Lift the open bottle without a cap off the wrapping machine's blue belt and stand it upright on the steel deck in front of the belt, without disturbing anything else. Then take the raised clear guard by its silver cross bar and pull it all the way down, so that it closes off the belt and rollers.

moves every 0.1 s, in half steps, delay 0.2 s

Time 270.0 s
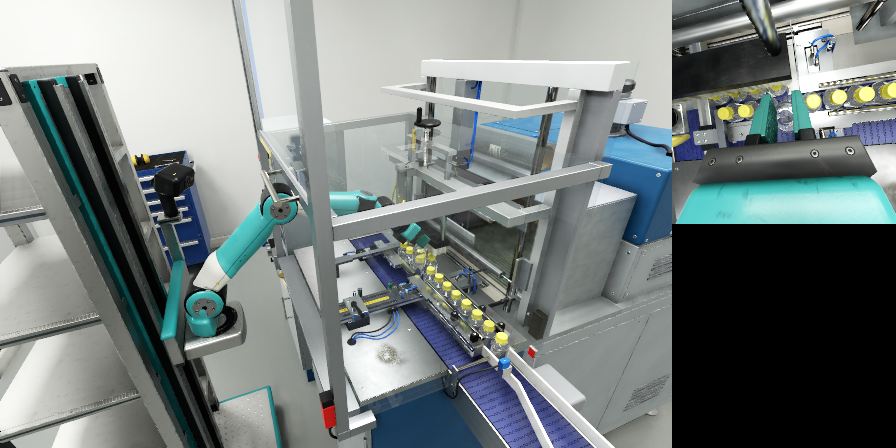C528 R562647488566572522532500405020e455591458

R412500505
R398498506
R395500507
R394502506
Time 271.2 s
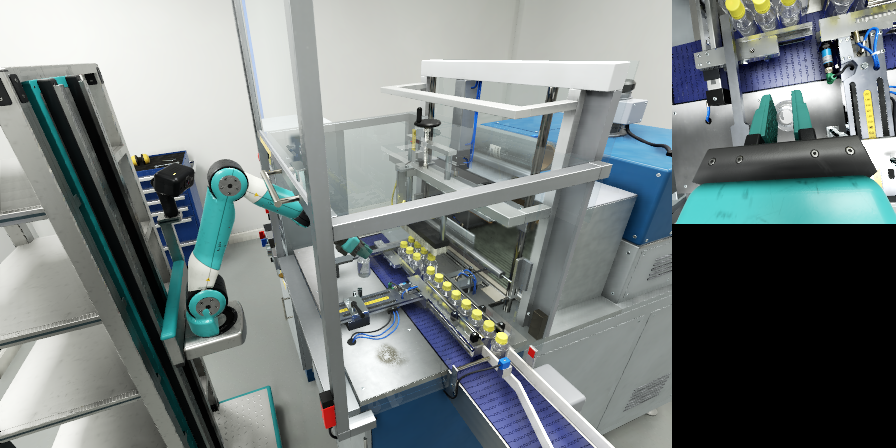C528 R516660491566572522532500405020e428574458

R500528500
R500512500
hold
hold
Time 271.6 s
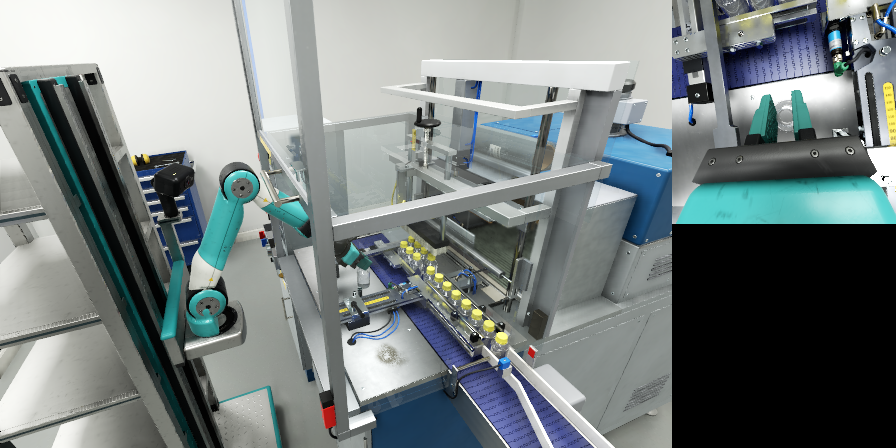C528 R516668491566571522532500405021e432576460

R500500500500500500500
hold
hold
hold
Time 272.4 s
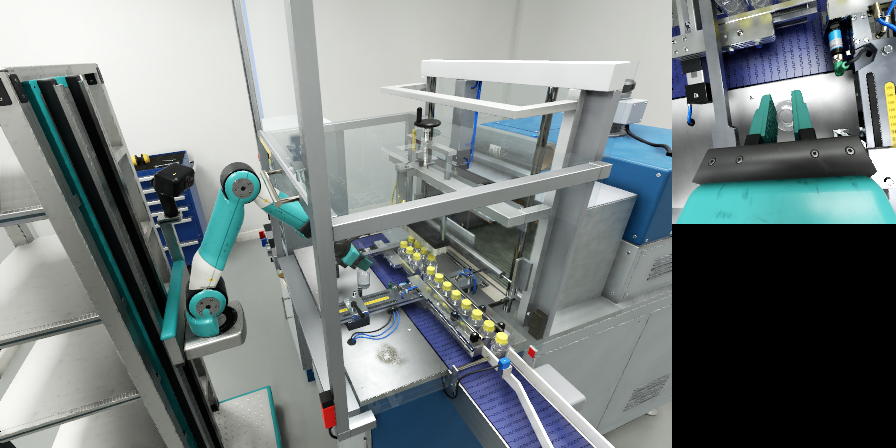C528 R516668491566571522532500405020e432576460

R500500500500500500515
hold
hold
R492488497
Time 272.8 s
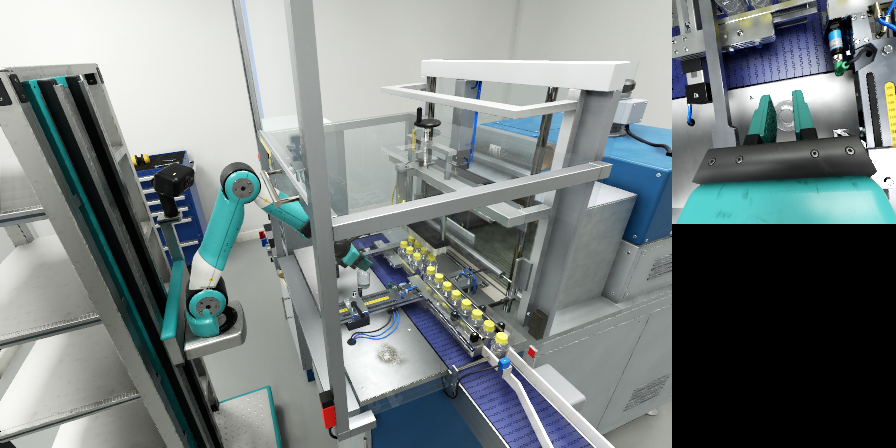C528 R516668491566571522532500405035e432576460

R482472494
R470454484503504502500
R461442472506508505500
R462442458514512508500
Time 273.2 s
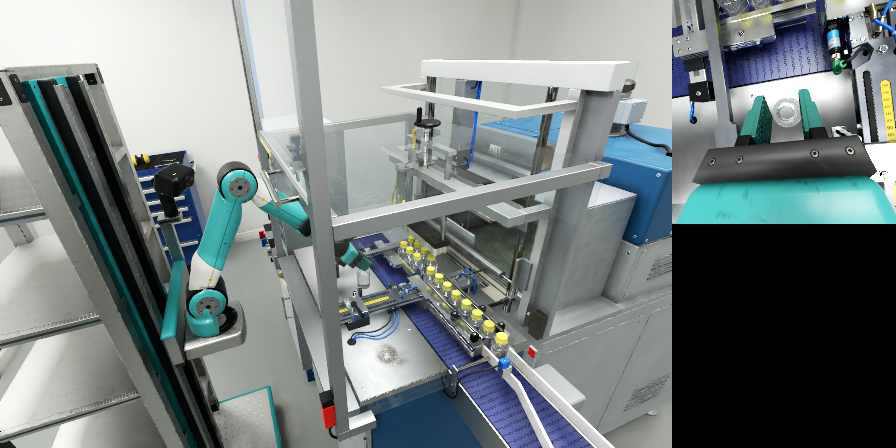C528 R513664490566571522531500405035e427573457

R469454445520518510500
R477466436523522513500
R476470433524524514500
R479472433524524514500
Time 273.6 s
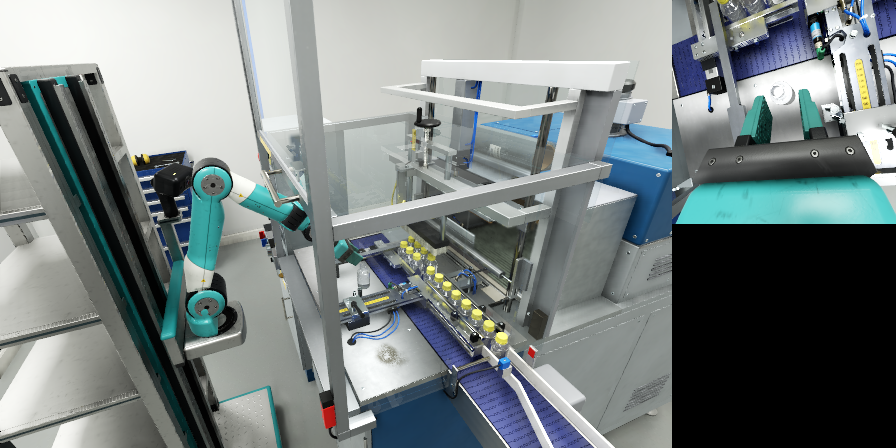C528 R506654480564573523521512403035e414568449

R476474433523524513500
R475474432523524513500
R470472428523526513500
R470472425524526514500
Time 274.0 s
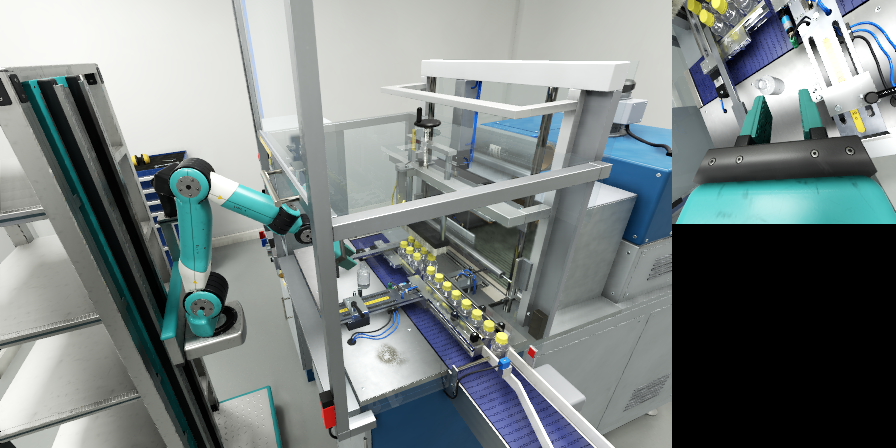C528 R501648466561575525502531405035e405567445

R467472426523524513497
R465472424523524513500
R459468422523526513500
R456468420523526513500
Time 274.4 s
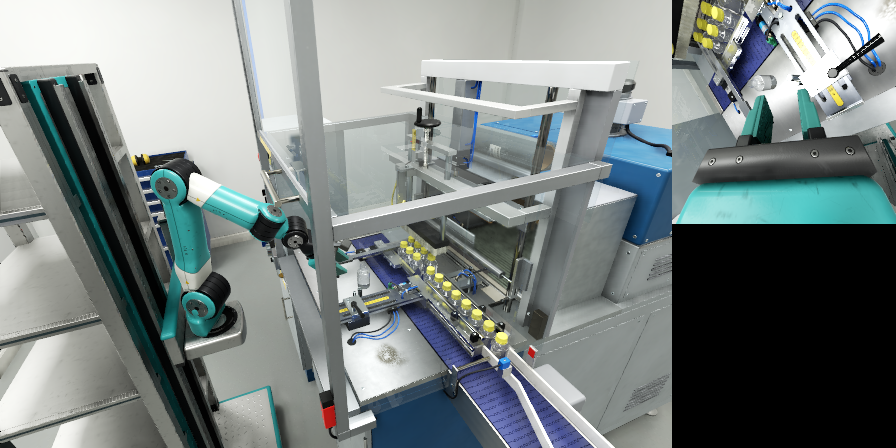C528 R494642450559576527481546413032e397566444

R453468420521526512500
R451468420521526512500
R445466421521526512500
R443466420523528513500
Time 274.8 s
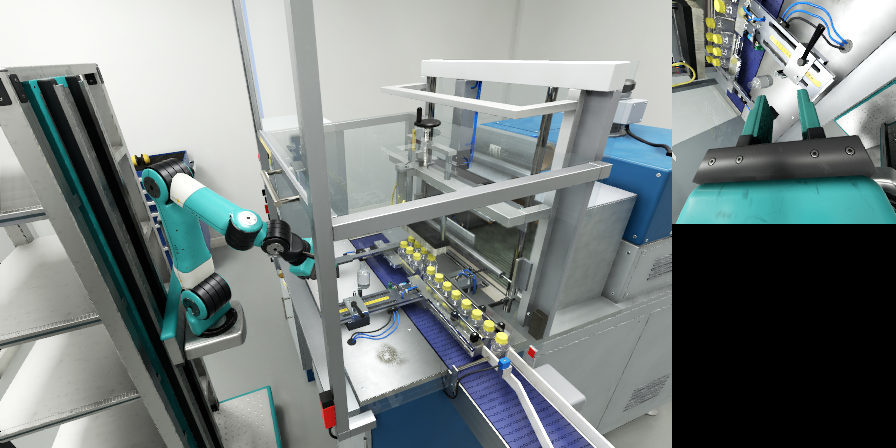C528 R484635434558577529461557427032e393566447

R443468424521528512500
R440468425521528512500
R439472432521526512500
R441474436521526512500
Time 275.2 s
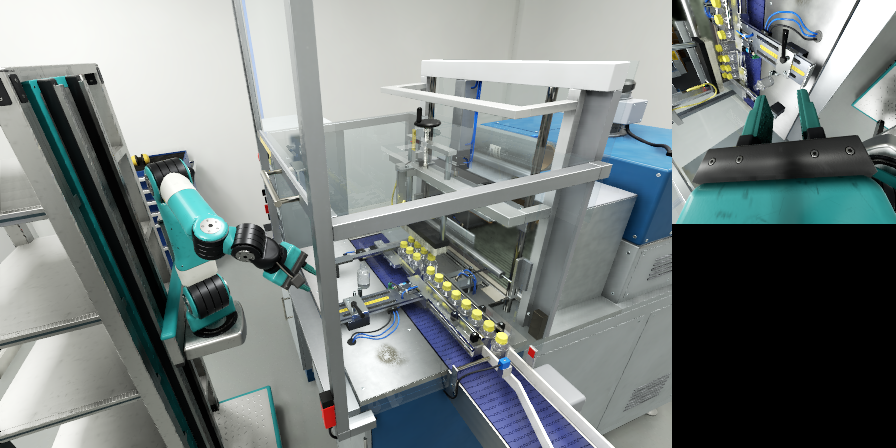C528 R472628417557577530443563447032e394566448

R445476441523526510500
R456482453518522509500
R469488465515516507500
R483492479509508505500
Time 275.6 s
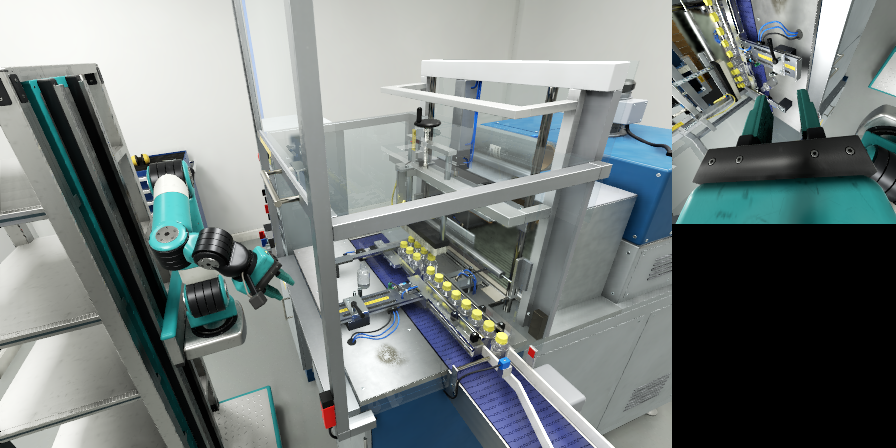C528 R460622405557576531431565469032e396566443

hold
R500500500
hold
hold
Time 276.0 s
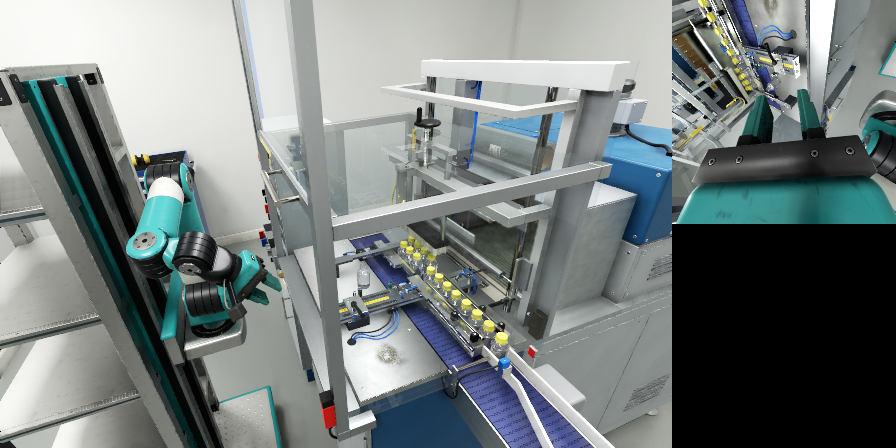C528 R456621401557576532427564476032e396566440

R500498500
R500490500e499490502
R500482500e499480502
R500472500e499470502
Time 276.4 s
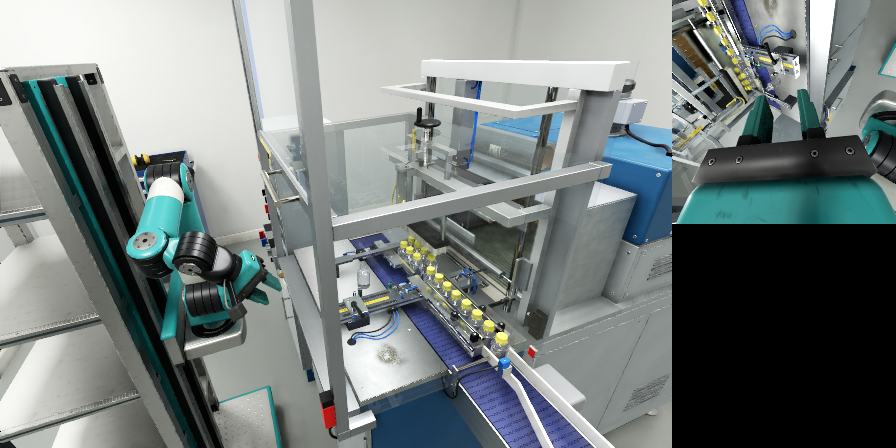C528 R456621401557576532427564476032e396566440

R500464500e499462502
R500456500e499458502
R500446500e500456500
R500448500e500458500
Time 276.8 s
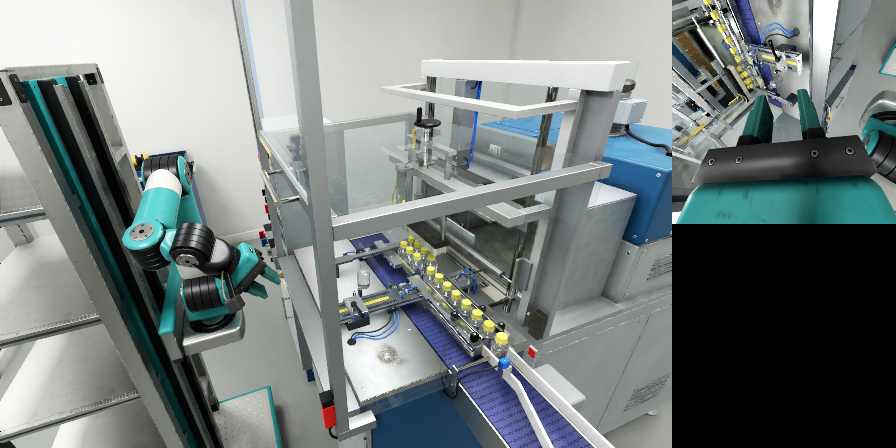C528 R456614401557576532427564476032e396558440

R500454500e500458500
R500458500e500458500
R500458500e499458502
R500458500e499458502
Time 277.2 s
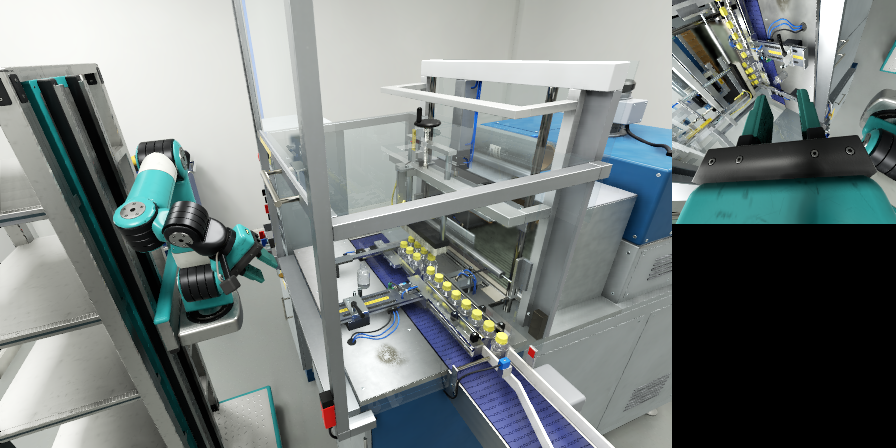C528 R456603401557576532427564476032e396549440

R500460500e499458502
R500456500e499456502
R500454500e499456502
R500458500e499458502
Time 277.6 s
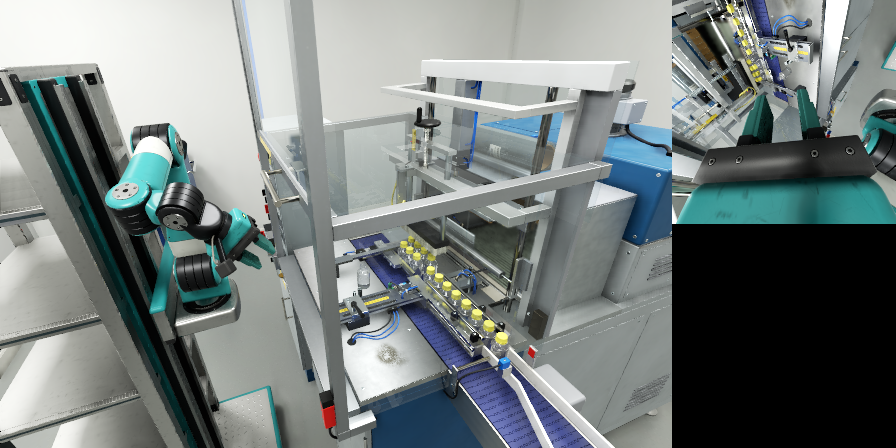C528 R456593401557576532427564476032e396540440

R500456500e499458502
R500458500e499458502
R500456500e499456502
R500456500e499456502
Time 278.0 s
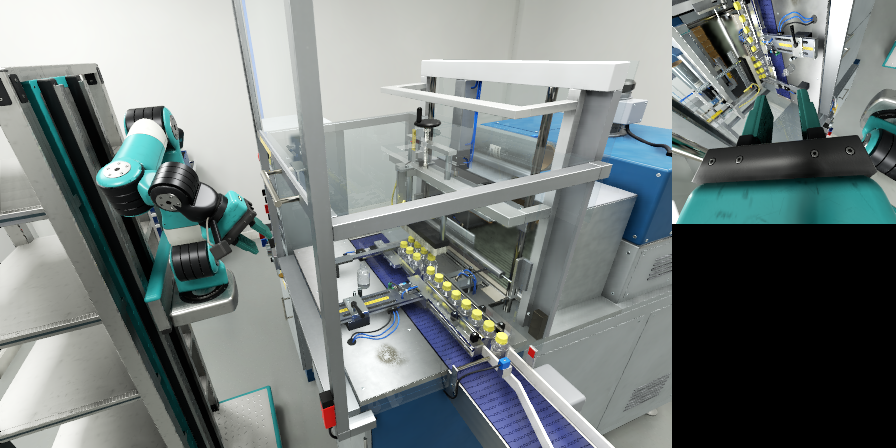C528 R456584401557576532427564476032e396531440

R500460500e499458502
R500460500e499458502
R500460500e499458502
R500456500e499458502
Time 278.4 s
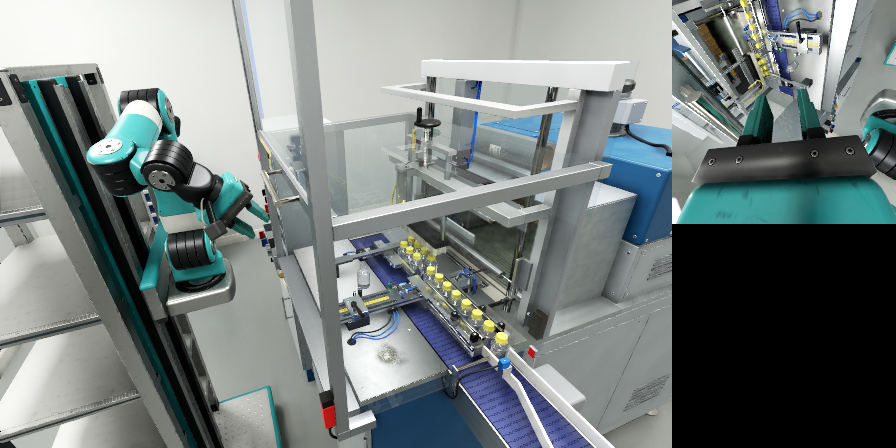C528 R456576401557576532427564476032e396522440

R500458500e499458502
R500458500e499458502
R500458500e499456502
R500456500e499456502
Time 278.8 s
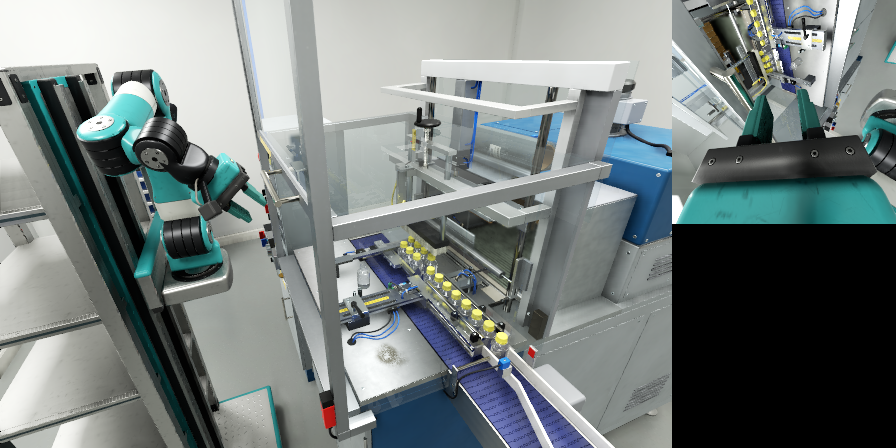C528 R456567401557576532427564476032e396513440

R500460500e499456502
R500468500e500458503
R500476500e500464503
R500484500e500480503
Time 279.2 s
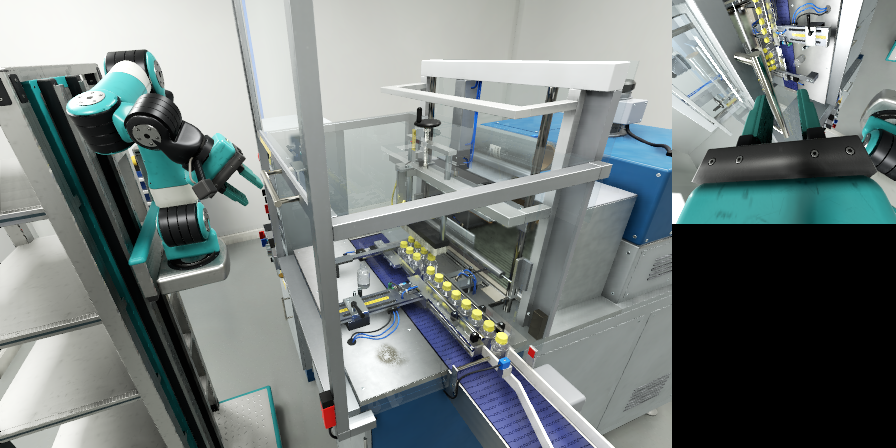C528 R456558401557576532427564476032e396504440

hold
hold
R512508507504496501500
R526516513510492503500
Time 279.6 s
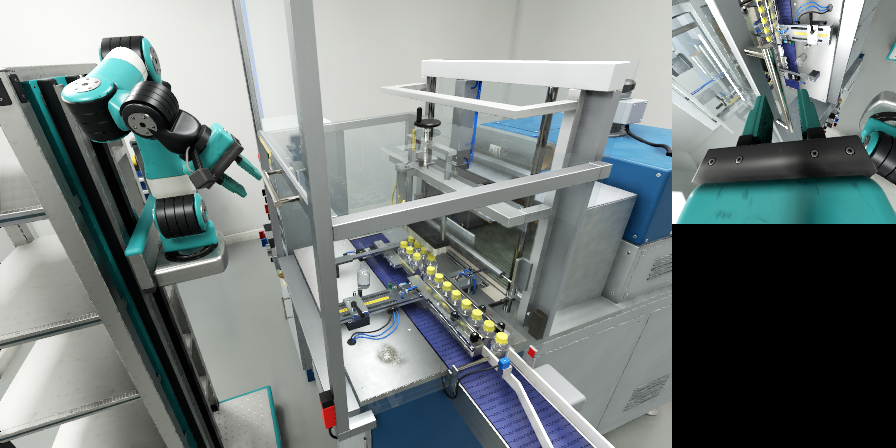C528 R456556401557576532427564476032e396501440

R536524513512490504500
R537526514512490504500
R533528513
R528528509
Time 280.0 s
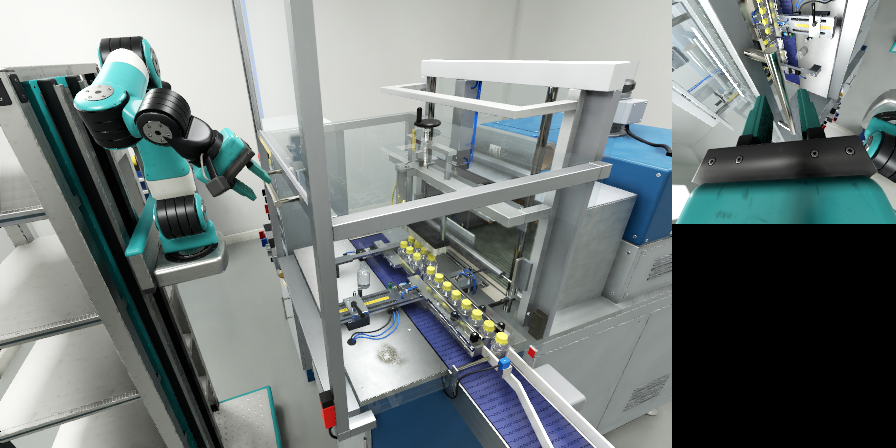C528 R462560403553575540427564476032e399502434

R521524509500500500500
R516522505
R508512503
hold
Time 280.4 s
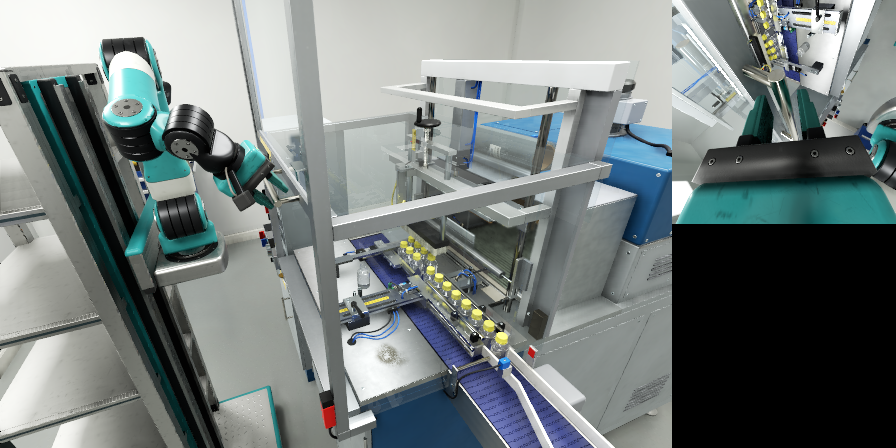C528 R468566405551574543427564476032e401502432

R500498500
R500500500500500500467
R500500500
hold
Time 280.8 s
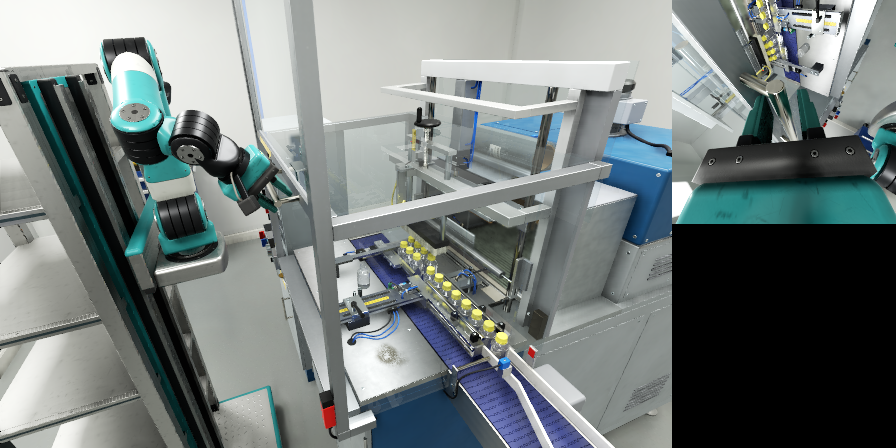C528 R468567405552574542427564476031e401502432

hold
R502500501
R503514500
R503536500
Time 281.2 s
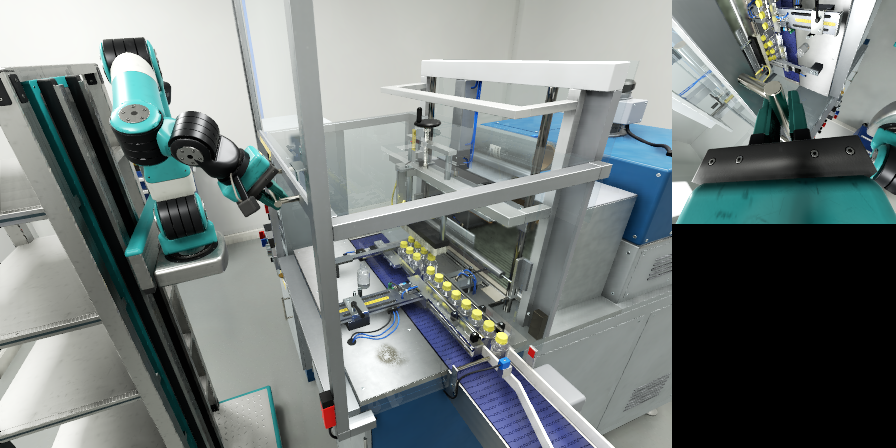C528 R468567405551574543427564476014e401502432

R504568501
R504592501
R504608501
R503612500
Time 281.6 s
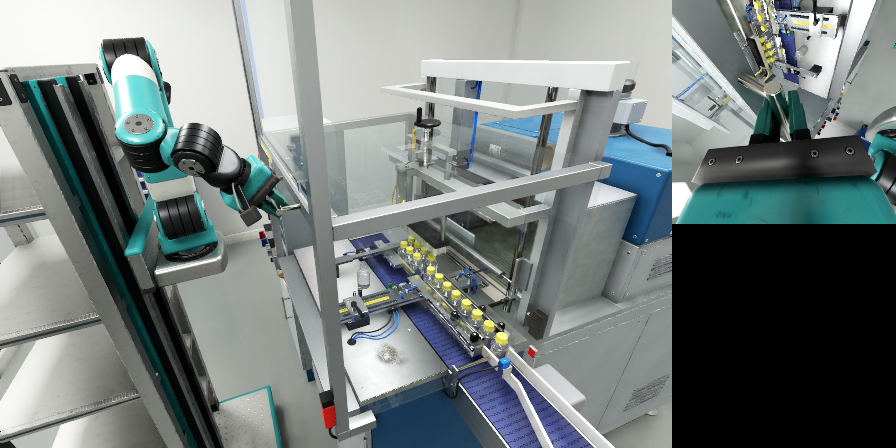C528 R468576405552574542428565476014e403503428

R503614500
R503616500
R503616500
R503614500
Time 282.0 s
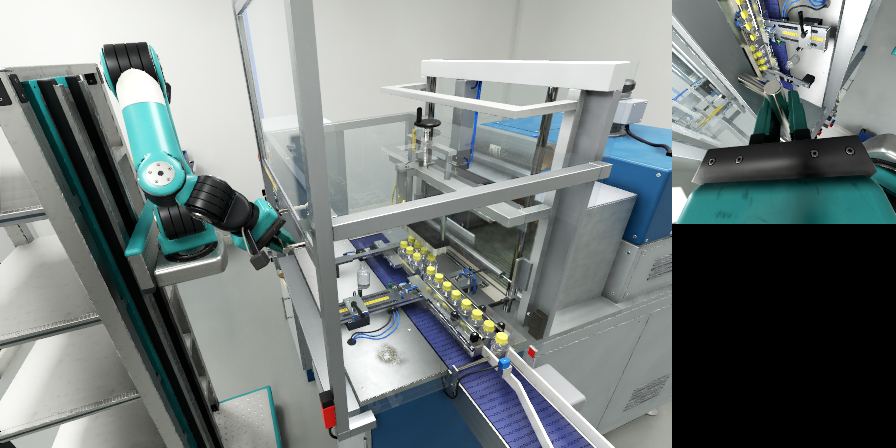C528 R468601405552574542428565476014e410507416

R503614500
R503616500
R503614500
R503616500
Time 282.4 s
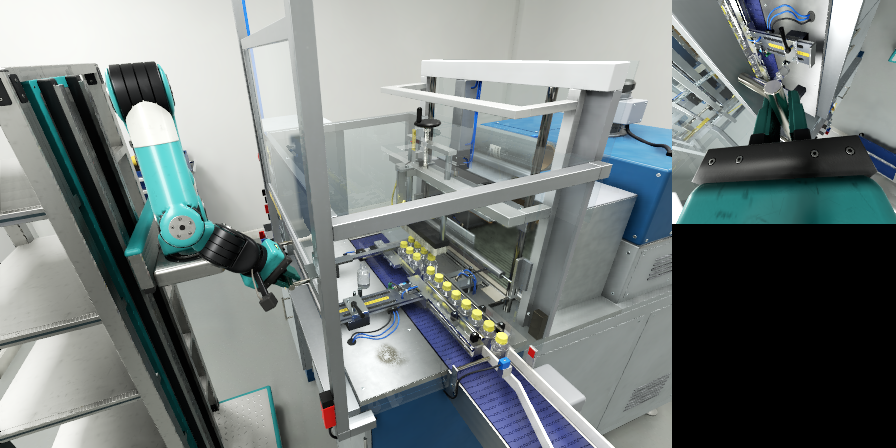C528 R468624405553574542428565476014e420518398

R503616500
R503616500
R503612500
R503612500
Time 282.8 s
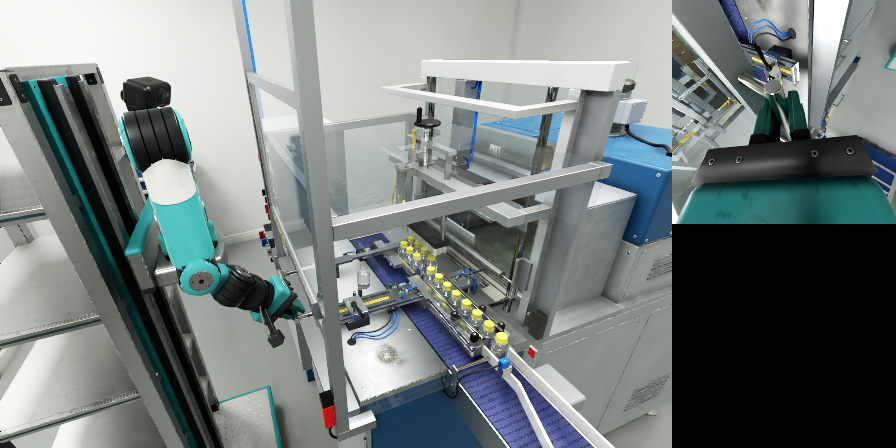C528 R468648405553574542428565476014e429538382

R503612500
R503616500
R503612500
R503604500
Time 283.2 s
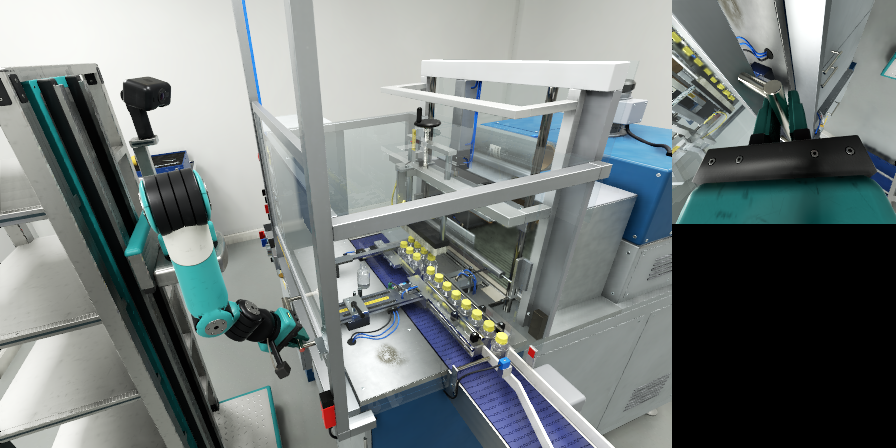C528 R468668405552574542428565476014e435561371

R503586500
R503568500
R503548500
R503536500
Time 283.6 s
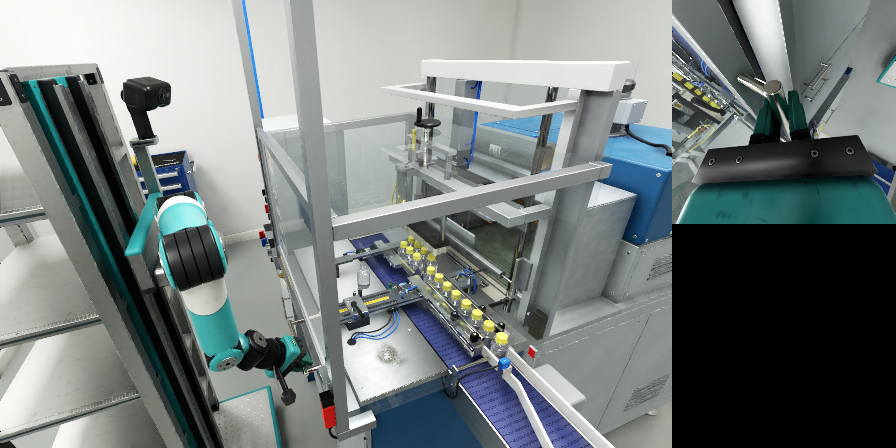C528 R468687406552574543428565476014e437579367

R503530500
R503528500
hold
R503510500
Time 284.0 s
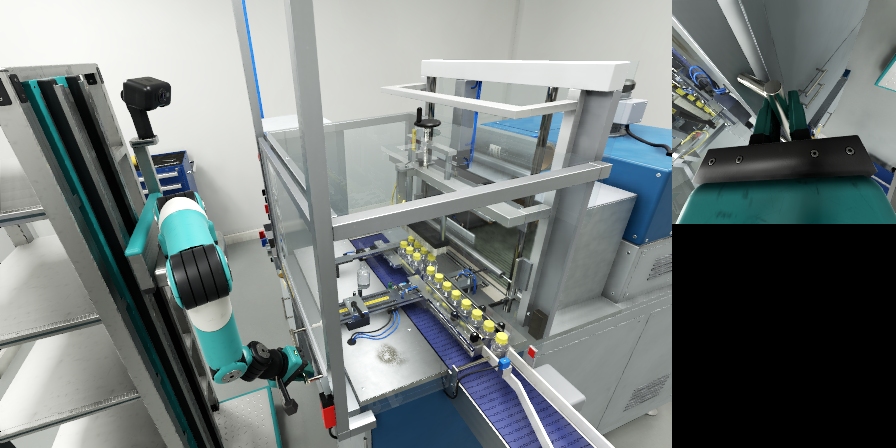C528 R468694406552574543428565476014e437585367

hold
hold
R500500500500500500500
hold
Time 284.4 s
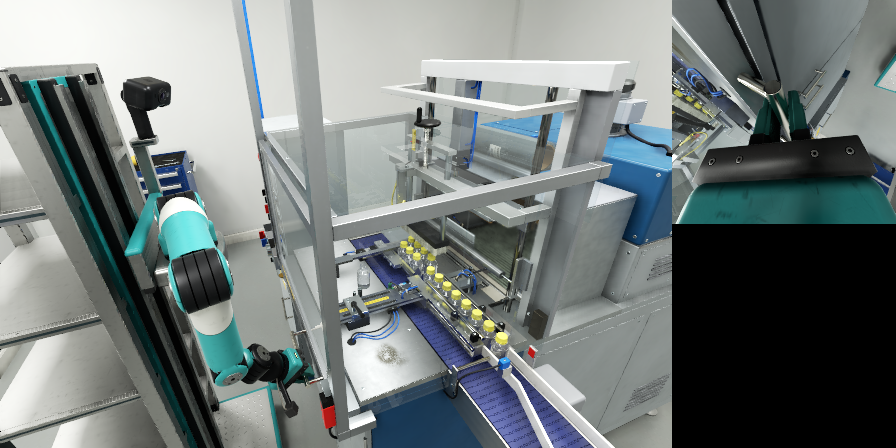C528 R468695406552574543428565476014e437585367

hold
hold
hold
hold
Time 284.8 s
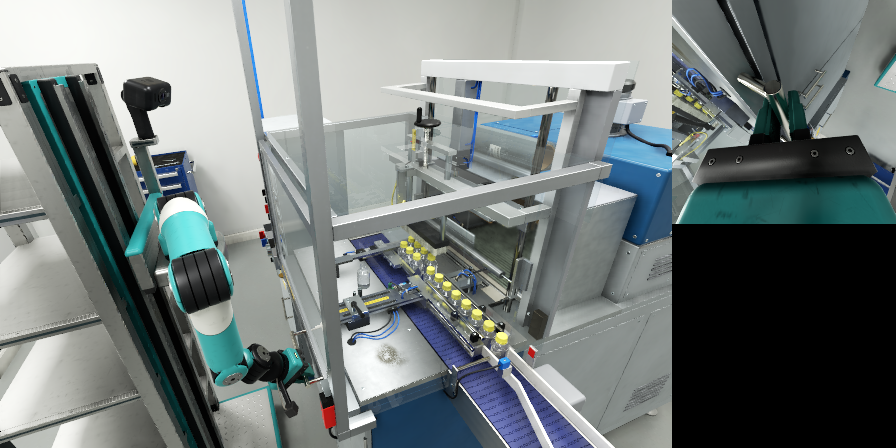C528 R468695406552574543428565476014e437585367

hold
hold
R500500500500500500518
hold
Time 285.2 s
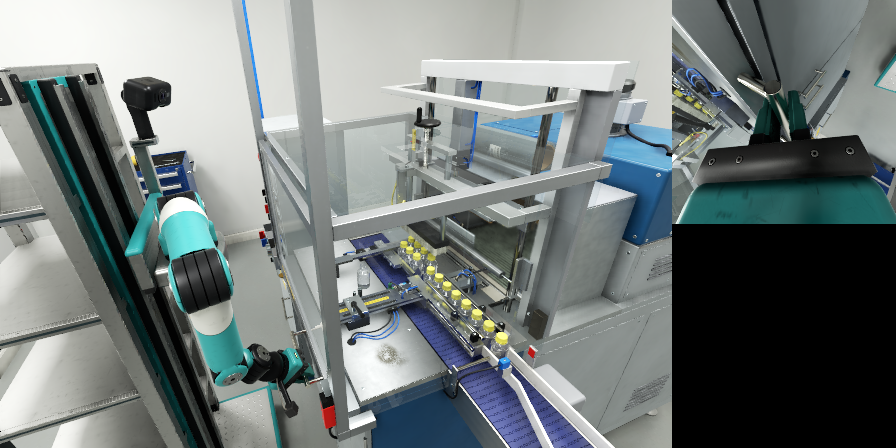C528 R468695406552574543428565476014e437585367

hold
hold
R498498499
R490486497
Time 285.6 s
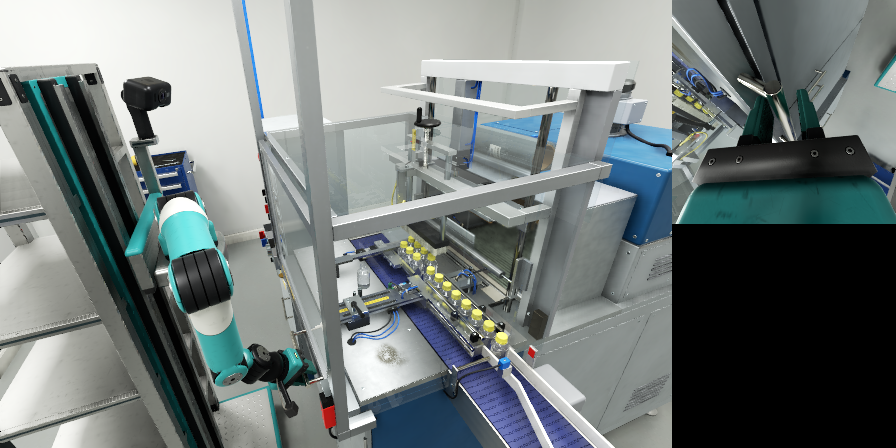C528 R468695406552574543428565476032e437585367

R479472491499500502505
R467456487
R460446486500500500505
R465452490
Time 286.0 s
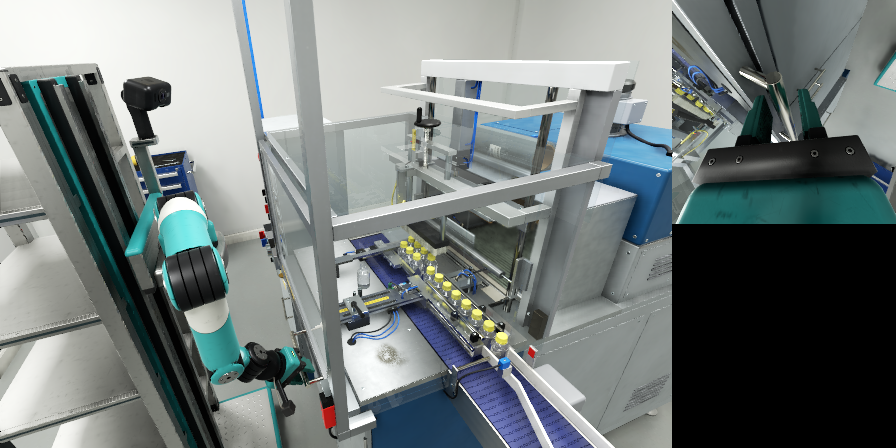C528 R465691404552574542427564475037e433580365

R475468493
R487484497
hold
hold
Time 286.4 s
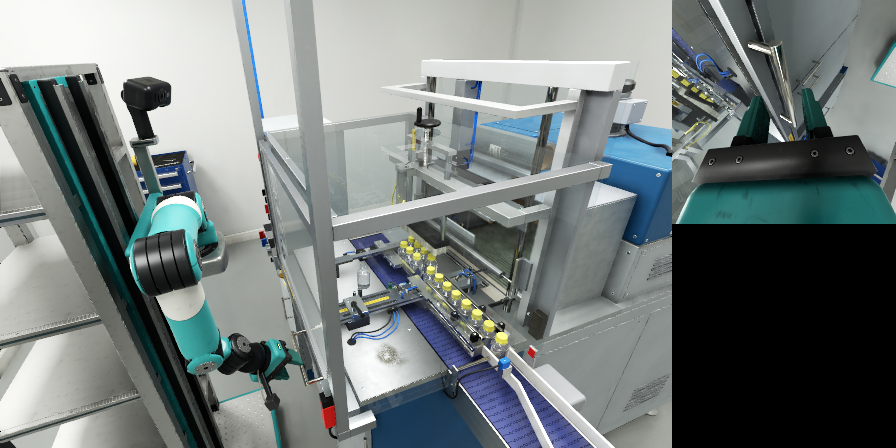C528 R459682402552574542428565476042e426572364

hold
hold
hold
hold
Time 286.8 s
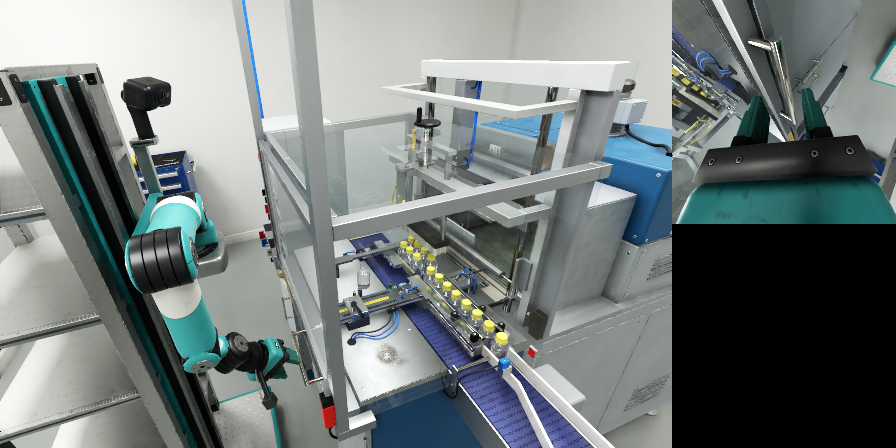C528 R458682402552574543428565476042e426572364

hold
hold
hold
hold
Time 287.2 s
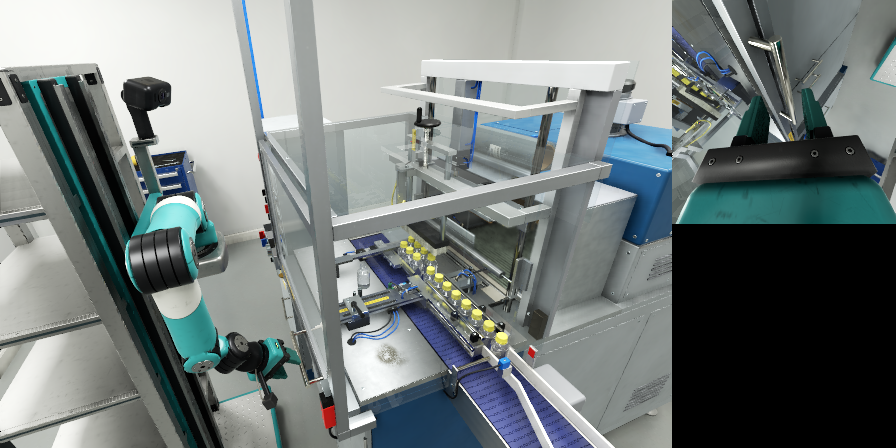C528 R458682402552574543428565476042e426572364

hold
hold
hold
hold
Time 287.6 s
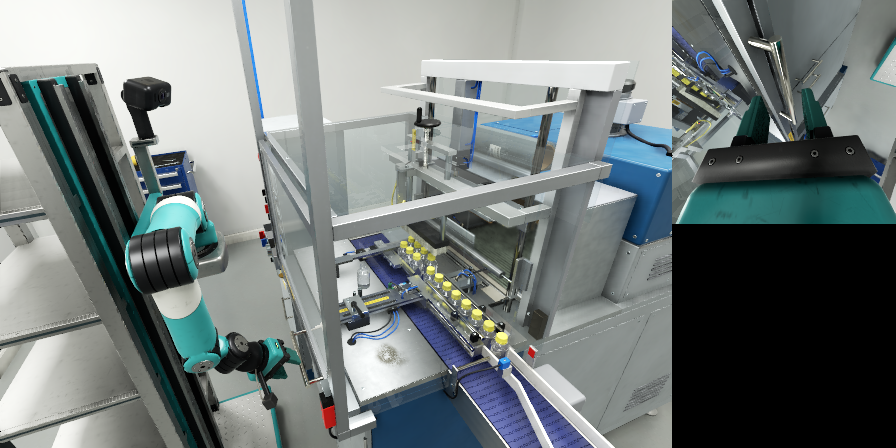C528 R458682402552574543428565476042e426572364

hold
hold
hold
hold
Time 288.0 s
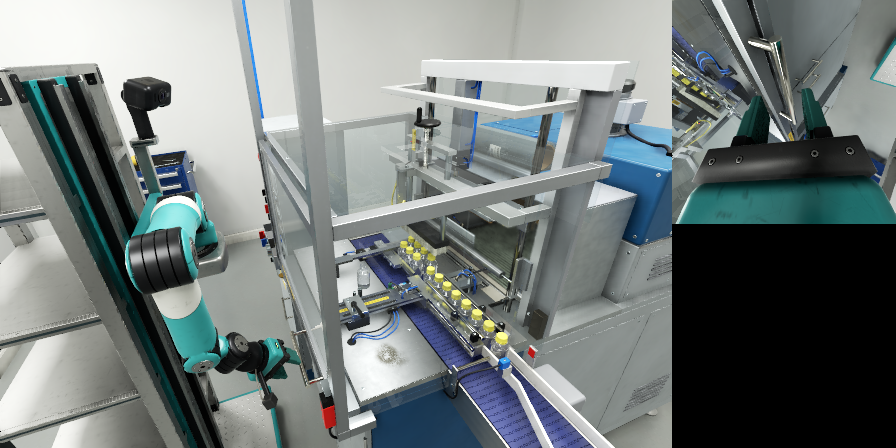C528 R458682402552574543428565476042e426572364

done
